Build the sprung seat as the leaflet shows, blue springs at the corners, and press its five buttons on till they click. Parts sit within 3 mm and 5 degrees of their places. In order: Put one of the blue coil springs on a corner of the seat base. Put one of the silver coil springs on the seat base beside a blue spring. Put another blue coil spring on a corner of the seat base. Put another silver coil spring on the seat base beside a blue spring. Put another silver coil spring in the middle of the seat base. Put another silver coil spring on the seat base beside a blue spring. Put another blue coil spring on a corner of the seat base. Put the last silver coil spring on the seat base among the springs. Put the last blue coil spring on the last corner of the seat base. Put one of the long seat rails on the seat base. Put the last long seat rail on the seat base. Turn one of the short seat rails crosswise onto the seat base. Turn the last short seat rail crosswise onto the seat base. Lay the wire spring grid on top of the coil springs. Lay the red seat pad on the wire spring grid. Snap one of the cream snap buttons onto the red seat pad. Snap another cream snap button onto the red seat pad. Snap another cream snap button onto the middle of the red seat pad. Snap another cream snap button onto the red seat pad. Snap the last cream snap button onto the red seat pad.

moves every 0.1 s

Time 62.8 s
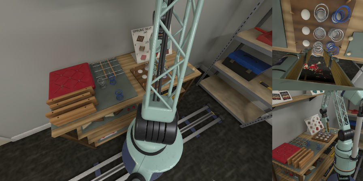C554 R543641402510597478590500543054e526457362 E442554

hold
R501501500
R501503500
R500507500
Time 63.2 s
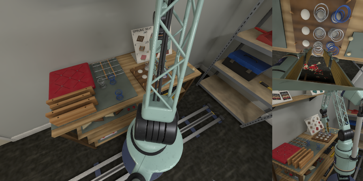C554 R543642402510597478590500543054e526457363 E442554

R500510500
R500511500
R500510500
R500507500
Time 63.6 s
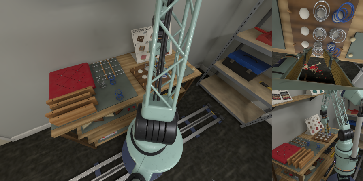C554 R543646402510597478590500543054e527460367 E442554

R500504500500500500510
R500501500500500500509
hold
hold
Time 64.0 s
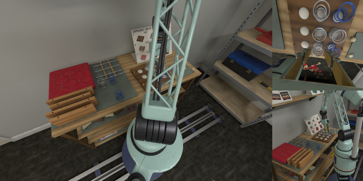C554 R543647402510597478590500543064e527460368 E442554

hold
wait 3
R500497500
R499494500
R495486499
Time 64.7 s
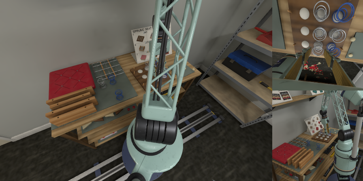C554 R543646402510597478590500543063e526459367 E442554

R488481499501500501509
R475481498502500501500
R463487497502500501500
R453493496503500502500
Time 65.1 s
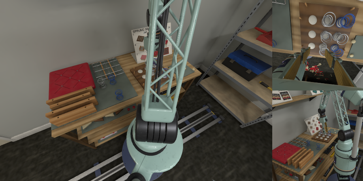C554 R531639401510598481590499543072e520454358 E442554

R447497495503500503500
R444500495503500503500
R444501496503500504500
R445500495503501505500
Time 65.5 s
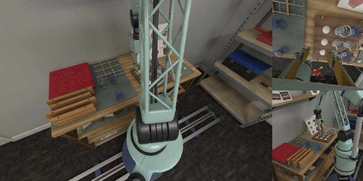C554 R510638400510599486590497543072e508452353 E442554

R445500496503501505500
R444500496503500505500
R444500495503500505500
R444500495503500505500
